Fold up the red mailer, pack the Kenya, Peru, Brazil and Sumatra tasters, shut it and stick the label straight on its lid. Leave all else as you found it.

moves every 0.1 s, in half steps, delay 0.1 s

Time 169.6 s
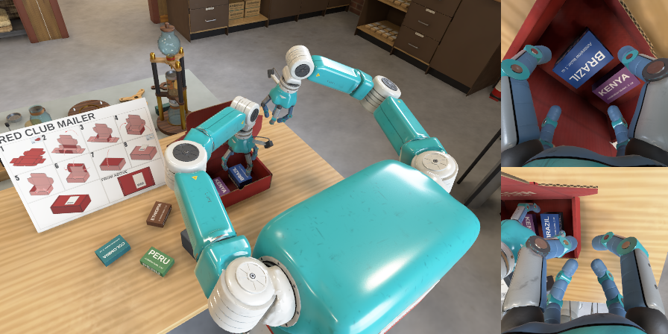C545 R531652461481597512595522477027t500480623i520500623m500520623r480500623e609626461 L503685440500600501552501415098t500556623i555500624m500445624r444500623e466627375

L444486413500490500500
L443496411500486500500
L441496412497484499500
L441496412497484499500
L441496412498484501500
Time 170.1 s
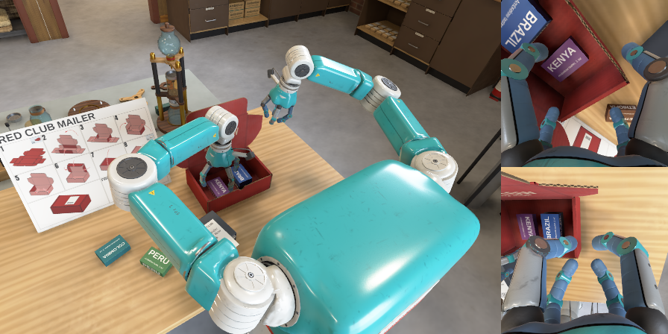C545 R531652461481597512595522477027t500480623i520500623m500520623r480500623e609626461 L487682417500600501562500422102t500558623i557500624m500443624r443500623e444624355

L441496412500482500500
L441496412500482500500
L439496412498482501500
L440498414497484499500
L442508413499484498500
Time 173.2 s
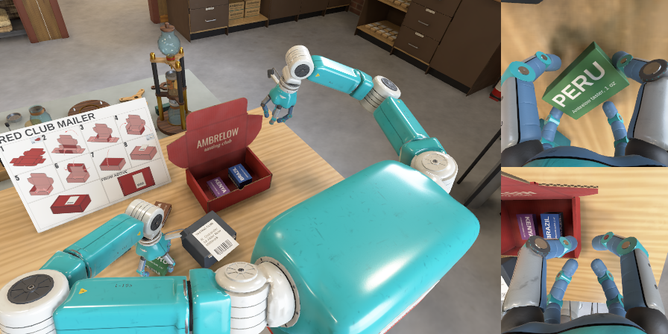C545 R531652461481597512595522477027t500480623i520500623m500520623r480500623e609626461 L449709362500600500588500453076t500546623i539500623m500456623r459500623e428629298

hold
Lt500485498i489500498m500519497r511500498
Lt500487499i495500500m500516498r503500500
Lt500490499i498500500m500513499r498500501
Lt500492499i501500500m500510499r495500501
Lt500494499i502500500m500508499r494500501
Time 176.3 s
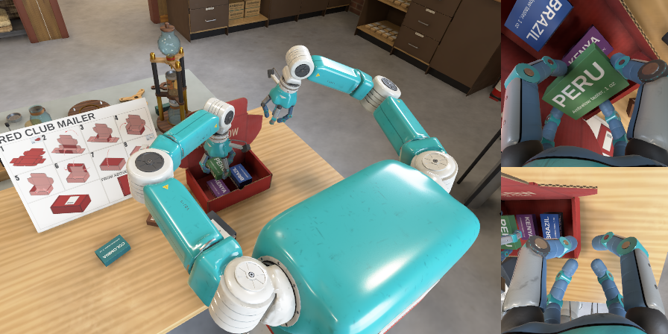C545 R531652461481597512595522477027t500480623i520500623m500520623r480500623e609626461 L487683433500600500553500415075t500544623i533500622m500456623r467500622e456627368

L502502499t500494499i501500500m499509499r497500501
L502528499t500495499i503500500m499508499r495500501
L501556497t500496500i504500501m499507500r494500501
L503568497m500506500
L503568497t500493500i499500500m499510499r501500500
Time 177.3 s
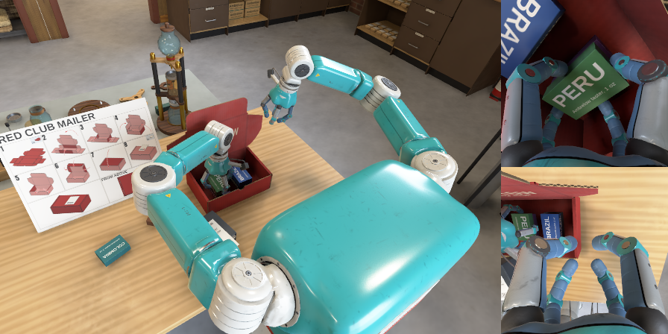C545 R531652461481597512595522477027t500480623i520500623m500520623r480500623e609626461 L488703432500600500553500415076t500545623i533500623m500455624r467500622e457638368

Lt500504500i507500500m500496500r492500500
Lt500505500i507500500m500496500r493500500
Lt500506500i514500500m500493500r487500500
Lt500503500m500496500
hold
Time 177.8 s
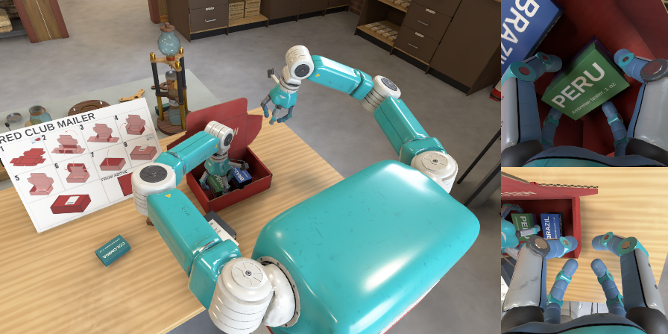C545 R531652461481597512595522477027t500480623i520500623m500520623r480500623e609626461 L488703432500600500553500415088t500551623i545500624m500449624r455500623e457638368

Lr496500500
hold
hold
Lr499500500
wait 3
L502492499
L502468499
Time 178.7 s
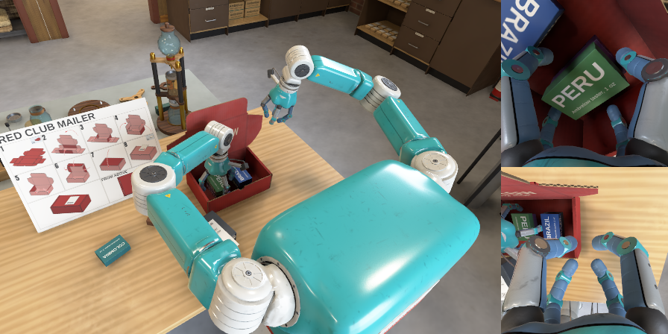C545 R531652461481597512595522477027t500480623i520500623m500520623r480500623e609626461 L488702432500600500553500415090t500551623i551500623m500448624r449500623e457637368

L502442499
L502432499
L499432498500496500500t500496500i496500500m500503500r505500500
L497440499501474497500t500488500i488500500m500511500r512500500
L497450497502450495500r512500500
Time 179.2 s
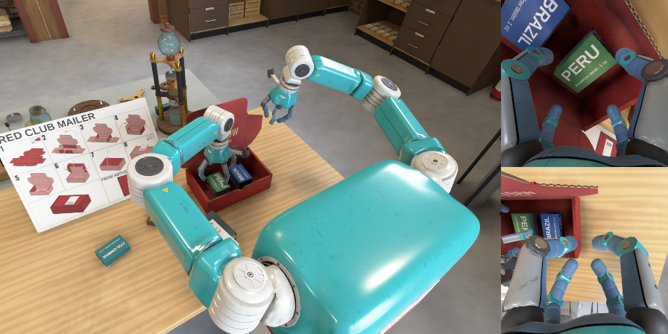C545 R531652461481597512595522477027t500480623i520500623m500520623r480500623e609626461 L488686433501600501560500420083t500547624i548500623m500451624r452500623e455629367

L495454493503440492500i488500500m500511500r512500500
L491454493503438492500t500490500i488500500m500512500r512500500
L487456490504438494500t500488500i488500500m500512500r512500500
L485458489504438494500t500487500i487500500m500513500r512500500
L480462487503438492500t500487500i487500500m500513500r512500500
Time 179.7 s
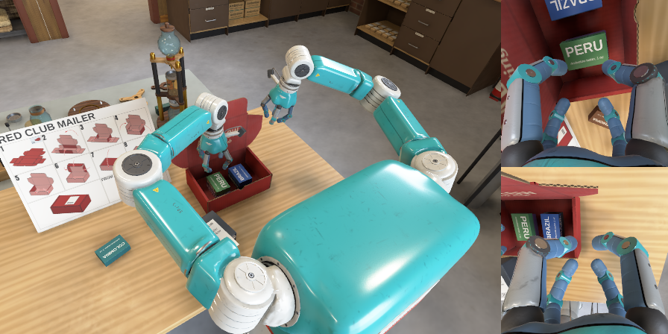C545 R531652461481597512595522477027t500480623i520500623m500520623r480500623e609626461 L485675431505600506594497466049t500530624i530500624m500468624r470500623e450623362

L476464484503440492500t500497499i496500499m500504499r503500499
L474466483504440494500t500493498i491500497m500510497r509500498
L474468483504438494500t500498499i499500499m500503499r502500500
L473470481504438494500t500494499i493500498m500507498r506500499
L471470481504438494500t500493498i490500497m500510497r509500497e480476465
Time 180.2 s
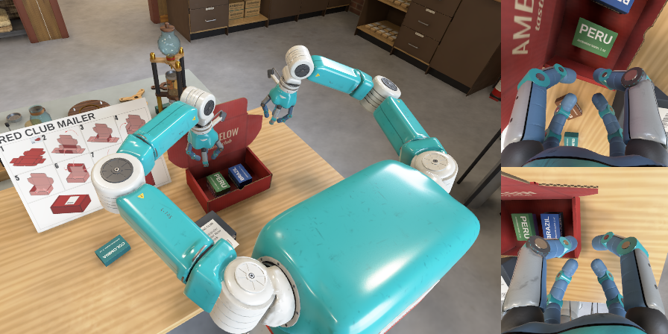C545 R531652461481597512595522477027t500480623i520500623m500520623r480500623e609626461 L477666426506599513597491524030t500521622i521500622m500478622r478500622e444619354

L471470481505438491500t500501500i501500500m500500501r501500500
L470470480503438492500t500498499i497500499m500504499r505500498
L473470481504440494500t500504502i505500503m500495502r496500502
L473472481504440494500t500498500i498500500m500502499r502500500
L471470481503438492500t500495499i493500498m500507498r506500498
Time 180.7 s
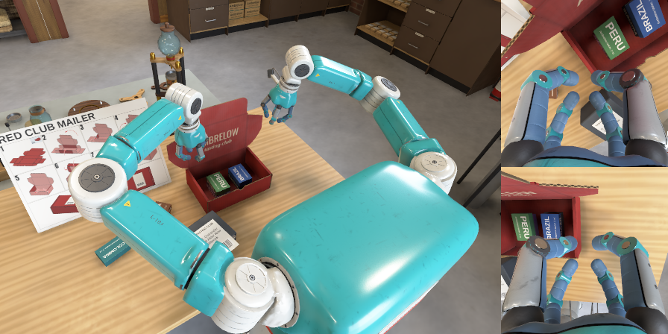C545 R531652461481597512595522477027t500480623i520500623m500520623r480500623e609626461 L469659422503598520567483573025t500520622i519500622m500481622r482500622e439613345

L471470481503438492500t500501501i502500501m500498501r498500501
L471470481504438494500r496500502
R499496503 L471472486504444494500
R488496520 L471482509503466497500
R476496538 L470492533
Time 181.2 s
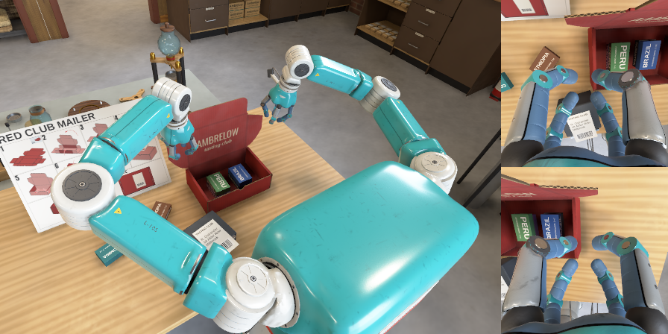C545 R529652463481597512595522477027t500480623i520500623m500520623r480500623e608626461 L461652419498597524522478595027t500521623i520500623m500480623r480500623e438610339

R472500548 L471500546498498501500
R472504548 L470502549
R474508547 L472506548
R476512542 L476512542
R484508526 L486510525
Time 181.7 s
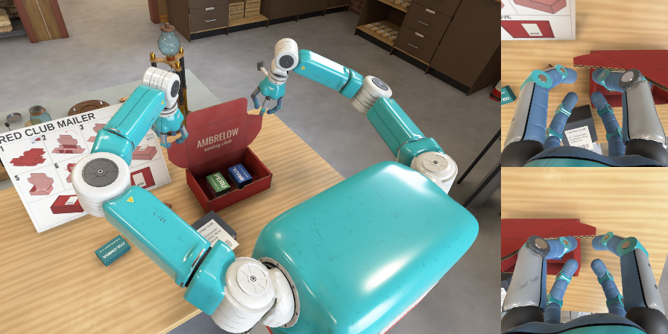C545 R521654476481597512595522477027t500480623i520500623m500520623r480500623e600626459 L453654432498597522521479595028t500521623i520500623m500480623r480500623e442613350

L496500506
hold
hold
hold
hold
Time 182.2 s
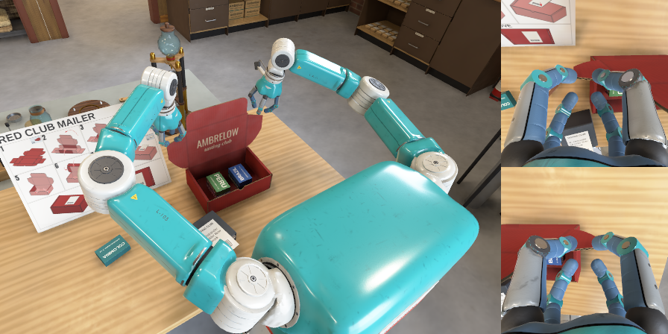C545 R521655477480597512595522477027t500480623i520500623m500520623r480500623e599626459 L452655433497597523521478595028t500521623i520500623m500480623r480500623e443613350

R499526496 L504526499
R497552493t500503500i497500500m500497500r503500500 L506552498t500497500i497500500m500503500r502500500
R496550495t500504498i493500497m500493497r507500497 L506550500t500495498i494500498m500505498r507500498
R499530496t500502500i497500500m500497500r503500500 L506530500t500496500i497500500m500502500r504500500
R500510496t500504500i496500500m500496500r504500500 L504512499t500495500i496500500m500504500r505500500
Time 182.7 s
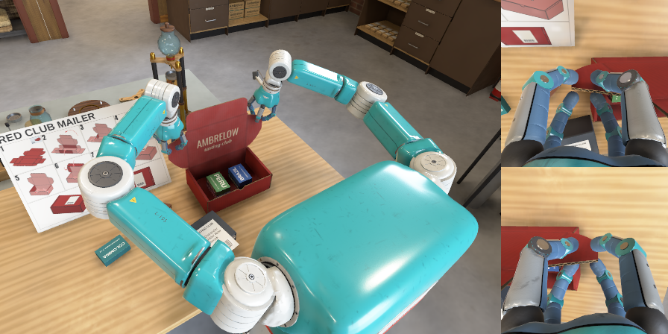C545 R520665476480597512595522477020t500483622i516500622m500516622r484500622e600631459 L453665434497597523521478595021t500517622i517500622m500483622r484500622e442617350

Rt500502501 Li497500501m500502501r503500501
Rt500503501i496500501m500497501r504500501 Lt500496500i496500500m500503500r505500500
Rt500504500i496500500m500496500r504500500 L501498497t500495500i495500500m500504500r505500500
Rt500504500i495500500m500496500r505500500 Lt500495500i495500500m500504501r506500500
Rt500505500i495500500m500495500r506500500 Lt500499500i495500500r505500500
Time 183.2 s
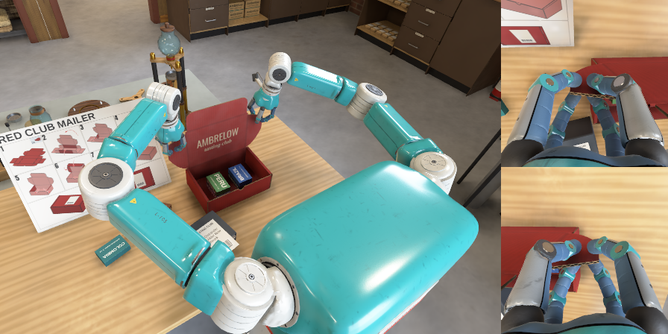C545 R520665476480597512595522477012t500487623i512500623m500513623r487500623e600631459 L453665433497597523521478595012t500511623i512500623m500486623r489500623e441618350

Rt500504500i495500500m500495500r506500500 Lt500501500i495500500m500505500r506500500
Rt500504500i495500500m500495500r501500499 Li495500500m500506500r501500500
Rt500501499i497500498m500498499r504500498 Li500500499m500506500r500500499
Rt500509495i486500491m500487492r516500491 Li500500499
Rt500516489i475500482m500476483r526500482 Lt500491495i486500492m500512492r516500492
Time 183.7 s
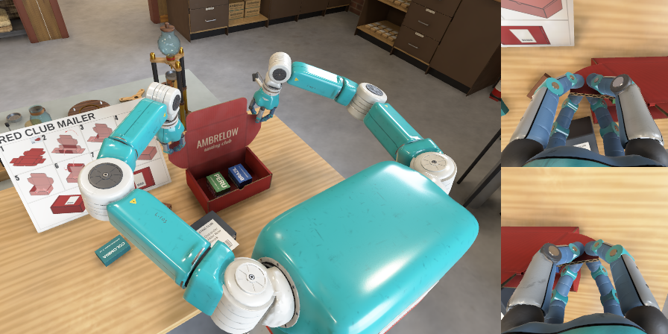C545 R520665476480597512595522477005t500491623i509500623m500509623r490500623e600631459 L453665433497597523521478595008t500513624i511500624m500491625r490500624e441618350

Rt500521485i470500475m500471476r531500475 Lt500483490i474500484m500523483r527500483
Ri470500476m500472477r530500476 Lt500478485i467500475m500530474r532500475
Rt500519487i472500477 Lt500480487m500528476r531500475
Ri472500478r529500477
Lt500482488i470500476
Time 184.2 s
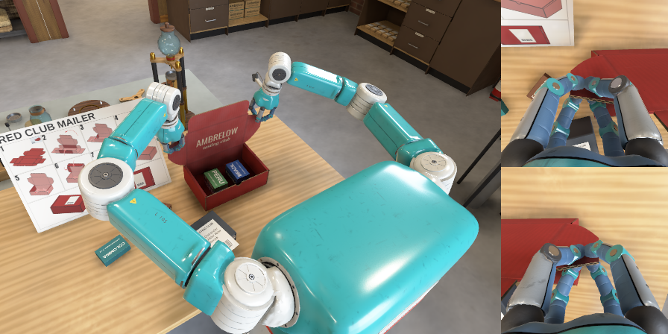C545 R520665476481597512595522477002t500493622i507500622m500508622r492500623e600631459 L453665433498597522521479595002t500508622i508500623m500493623r493500623e442618350

hold
R503496497503504501500 L501496497502496499500
R507498484500524500500 L510498487502474499500
R510498472498548501500 L519498477499450498500
R511496468496560501500 L525496475500440496500e500480494
R510498466495560504500 L527498476502440495500t500483488m500527477r531499474
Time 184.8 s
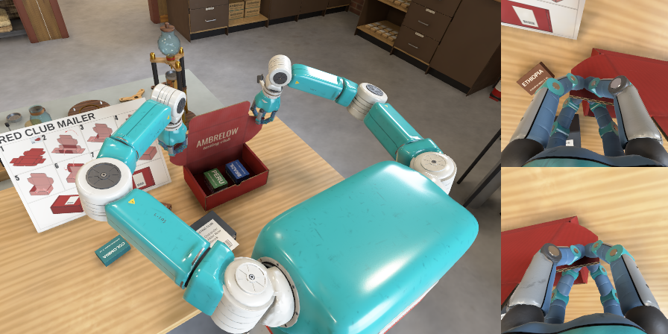C545 R522665472484597516584522450001t500493622i508500622m500507622r492500623e601631459 L456665430493598521491478597002t500508622i508500623m500493622r493500623e441615349

R507500465494560507500 L528500478501440493500
R503502464492562507500 L529502482503438492500
R499502466493562509500 L530500484507438491500
R497502467494560511500 L531502486508440488500
R496502467493560514500 L530502490510440487500i470499475m500527478r531499473
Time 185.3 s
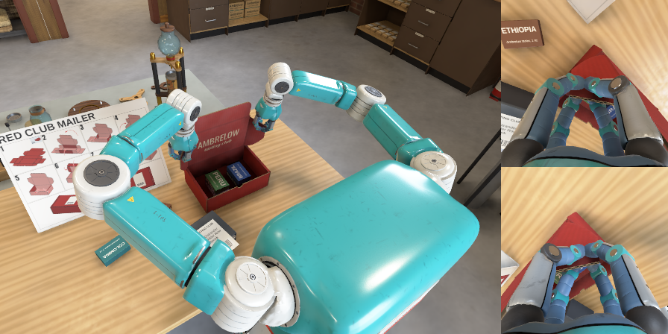C545 R523666463487597518541522411001t500493622i508500622m500507622r492500622e600633459 L463666425490597520438478575002t500508622i508500623m500493622r493500623e441614348

R494502468493560516500 L531502492512440487500i470499475r531499473
R491502471496560517500 L531502496513440488500i470499475m500526479r531499473
R489502472498560516500t500515490i476500482m500477483r525500482e488502496 L532502498512440493500i470499475r531499473
R485502474500562515500t500516489i474500480m500476481r526500480e481490495 L530502501513438495500i470498475r531499473
R486504475504558516500e478496494 L529504501516442496500i470498475r531498473
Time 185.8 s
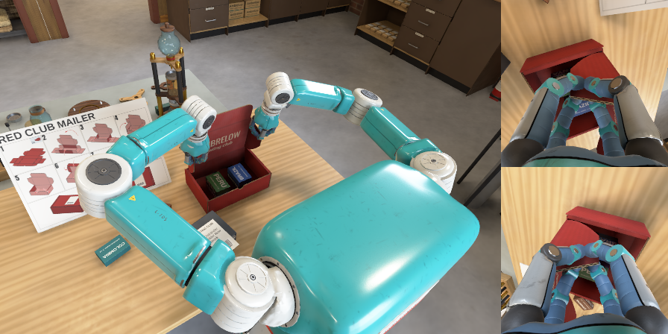C545 R520668456484596524483521404001t500493622i508500622m500507622r492500623e597635458 L471668425485596524406478527002t500508622i508500623m500493622r493500623e442613350

R498512473514536518500e497510499 L523512488523464504500t500483489i469498475r532498473
R512520470525512518500t500514491i477500484m500479485r523500484 L520520475529488512500i469498475r532498473
R518524469530502520500t500512492i479500486m500481487r521500486 L518524469531498518500i469498475m500526480r532498473
R517526472529498519500t500513492i478500485m500479486r522500485 L517526472531500518500i469498475r532498473
R513522480525496514500 L513522480526504516500i469498475r532498473e493512494
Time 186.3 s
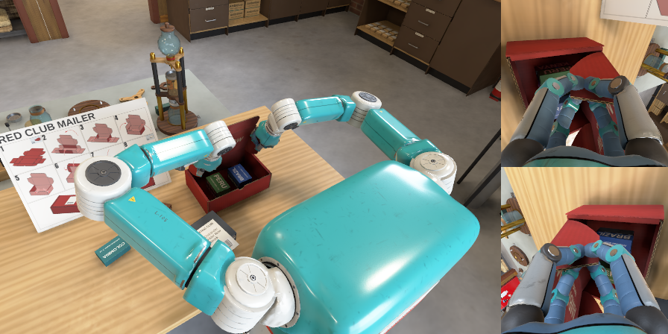C545 R522674449472584546464535414002t500493622i508500622m500508622r492500623e600639459 L476673420470584545407465505002t500508622i508500623m500493622r493500623e440615347

R511516485521496509500 L509518484518506512500i469498475r532498473e497506497
R511514489517496506500i478500484 L507514486513506512500i469498475r532498473e498510501
R511516489518494508500t500513492i479500486m500481487r521500486 L507516484514504514500i469498475r532498473e497518503
R509524486524496512500 L509526484519502516500i469498474r532498472e500530511
R510530483526500516500 L510530483526502516500i469498474r532498472e501538513
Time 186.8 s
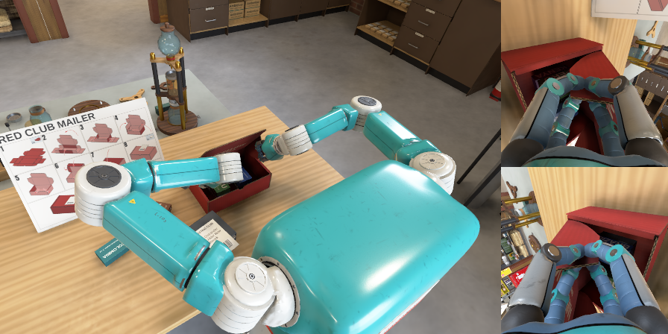C545 R524679446463571560464549421002t500492622i508500622m500508622r492500623e601643459 L478679416462571559413451502002t500508622i508500623m500493622r494500623e440619348

R506518487517500510500 L506520489519502510500i469497474m500525480r532498472
R502504495 Li469497474r532497472
Lt500484489i469497474r532497472
Li469497474r532497472
Lt500487492i475498482m500520486r526498480
Lt500496498i491499495m500507496r510499495
Lt500501500i501500500m500499500r499500500
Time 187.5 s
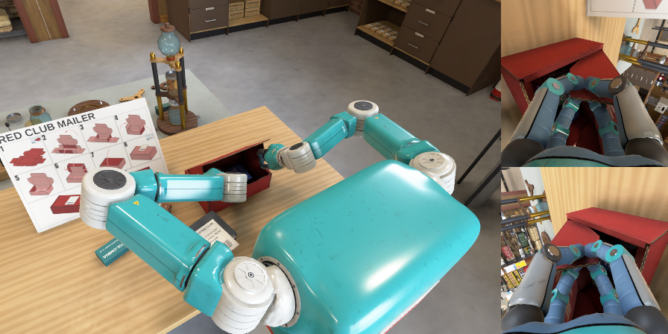C545 R525682445460564565461553424002t500492622i508500622m500508622r492500623e601646458 L479682415459564565415448498005t500510622i509500623m500491623r492500624e440623349

Lt500502500i502500500m500498500r498500500
Lt500503500i503500500m500497500r497500500
Lt500504499i504500499m500496499r496500499
Lt500514500i514500499m500486499r484500499
Rt500515490i476499483m500478484r523499484 Lt500516500i516500499m500486500r484500499
Rt500517488i474499480m500476481r526499481 Lt500511501i516500499m500489501r488500500
Rt500513492i479499486m501481487r520499487 Lt500502501i508500500r495500501
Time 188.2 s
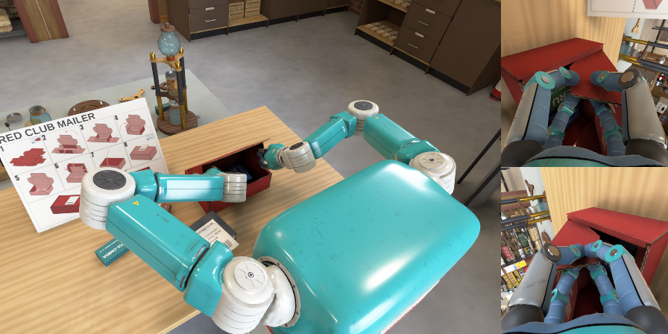C545 R525682445460564565461553424002t500493622i508500622m500507622r492500623e601646458 L479682415459564565415448498031t500524622i522500622m500480622r479500622e440623349

Ri479499486 Li501500501
Rt500513491i478499484m501479485r522499485 Li497500501
Rt500516489i475499481m501477482r525499482
Rt500518488i473499479m501474480r527499480
Rt500518487i472499477m501473479r528499478
Ri472499477r528499478
Ri472499477r528499478 L502494495
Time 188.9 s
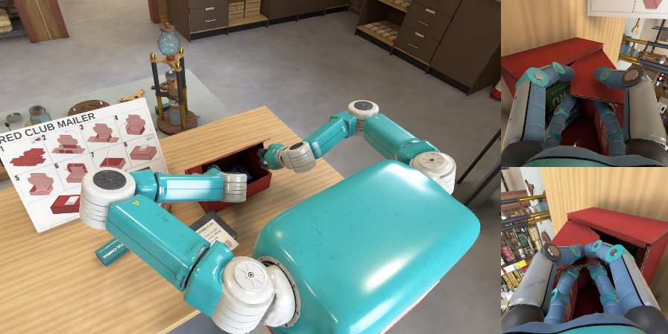C545 R525682445460564565461553424001t500493622i508500622m500507622r492500623e601646458 L479682415459564565415448498034t500524623i524500623m500477623r476500623e440623349

L510482483
L520468470
L523462465
L518466465499502503500t500504500i504500500m500495500r496500500
L501478471492518507500t500506500i505500500m500494500r494500500e486470471
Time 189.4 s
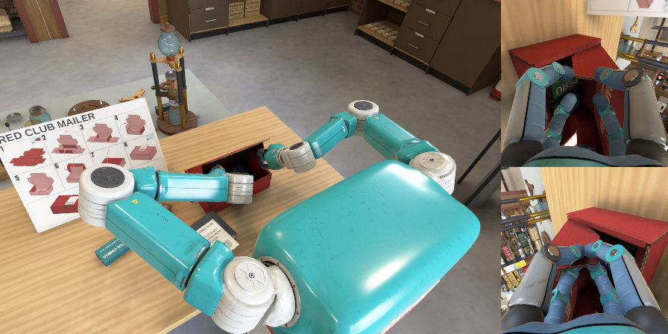C545 R525682445460564565461553424001t500493622i508500622m500507622r492500623e601646458 L483675408459564565415447499035t500524623i525500623m500476623r476500623e440619349

L480490478486536512500i505500500e474468439
L470496478484544513500e467468418
L470496478484546513500
L470496480483546516500m500499500
L470496480483546516500
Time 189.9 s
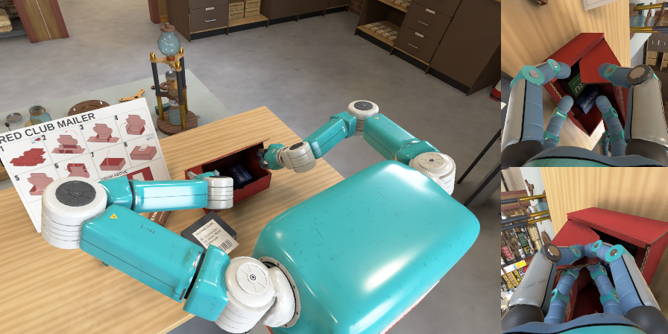C545 R525682445460564565461553424001t500493622i508500622m500507622r492500623e601646458 L476674403477570567430440539045t500530623i529500623m500471623r470500623e433611328

L468498480483546516500
L468498485483546516500t500504500i504500500m500496500r496500500e498468436
L459490506483546516500t500512500i512500500m500488500r488500500e509456458
L448480527481548516500t500520500i520500500m500480500r480500500
L445474541481548516500t500520500i521500500m500479500r479500500
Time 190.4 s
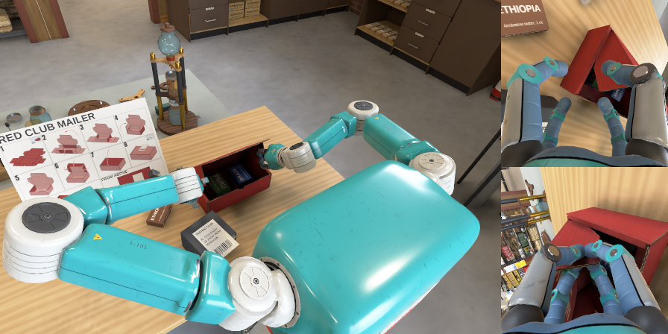C545 R525682445460564565461553424001t500493622i508500622m500507622r492500623e601646458 L466672402495580560464442573065t500540623i538500623m500461623r461500624e433601314

L451470545483548516500
L457468549483548516500
L457464554481550518500e503508544
L456464556480554519500e498528555
L467486567490546506500
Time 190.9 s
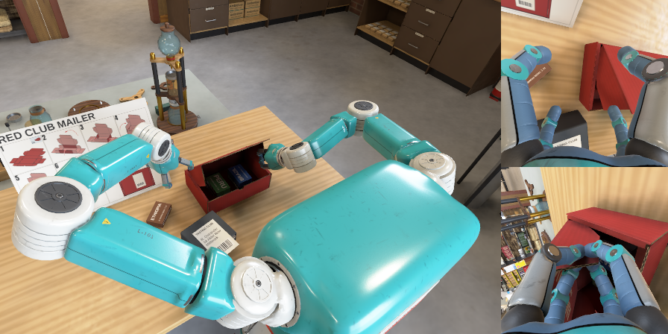C545 R525682445460564565461553424001t500493622i508500622m500507622r492500623e601646458 L453664416507589544511455589093t500553623i553500623m500447623r447500624e435600323

L480514584503532492500
L490530592512522487500
L497534594516520485500
Ri472499477m501473478r528499478 L519530590517520484500
L543526580515520483500
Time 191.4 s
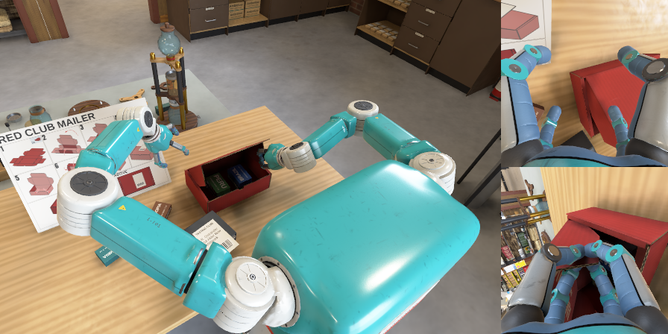C545 R525682445460564565461553424001t500493622i508500622m500507622r492500623e601646458 L452671441529583548526445580093t500553623i553500623m500447623r446500624e438618344

L565522566515520483500
L582520553515520483500
L588516547515520483500
L588516547513520484500
L590516546513520484500
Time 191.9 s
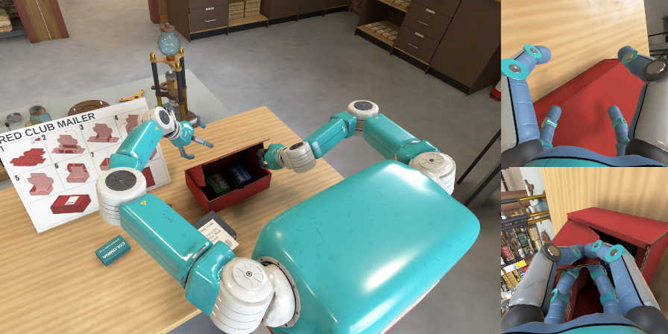C545 R525682445460564565461553424001t500493622i508500622m500507622r492500623e601646458 L474677457551570550530431566093t500553623i553500623m500447623r446500624e446632359

L589516544515520483500
L562510531511514489500
Ri472499477m501473478r528499478 L526502511
Ri472499477m501473478r528499478 L504498500502500499500
Ri471499477m501473478r528499478
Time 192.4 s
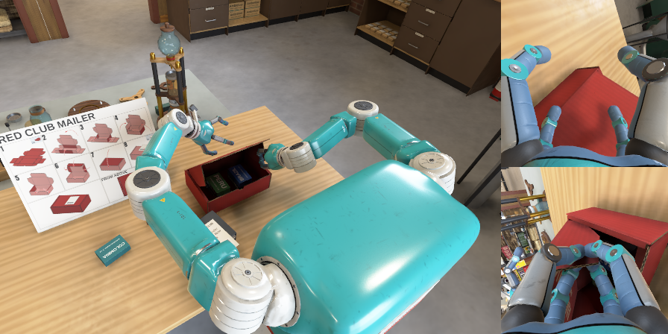C545 R525682445460564565461553424001t500493622i508500622m500507622r492500623e601646458 L487679464562562549530424558093t500553623i553500623m500447623r446500624e454639366

Ri471499476m501473477r529499477
Ri471499476m501472477r529499477 L502506495
Rt500517488i473499478m501474479r527499479 L502518488
Rt500508495i486499492m501487492r513499492 L504524488501502502500
Rt500499500i501500500m500501500r499500500 L503522492503504503500
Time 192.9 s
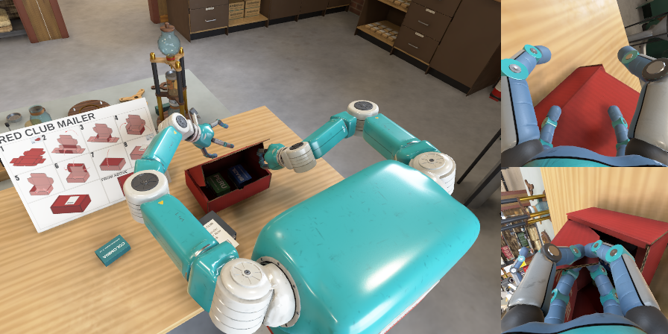C545 R525682445460564565461553424002t500493622i508500622m500507622r492500623e601646458 L488683463562562549531424557093t500553623i553500623m500447623r446500624e453641365

Rt500498500i502500500m500502500r498500500 L505514496503504503500
Rt500497500i503500500m500503500r497500500
Rt500497500i503500500m500504500r497500500 L505506496500502500500m500495499
Rt500490500i511500500m500511500r489500500 Lm500494499
Rt500486501i515500500m500514501r485500500 Lm500495499
